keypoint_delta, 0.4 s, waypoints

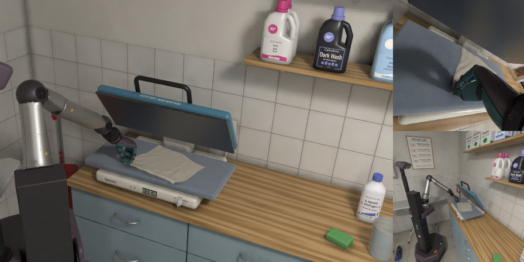R -257 1020 1705, 0 100 0, 73 0 68, 0, tips 16 41 125, 22 49 125, 7 50 127, -13 47 122, -28 49 110. Camera 1134, 2 45 89, 100 -5 0

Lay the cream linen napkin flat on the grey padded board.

R428496463498501495501501504t504536481i498485492m498487493r500500500l500500500
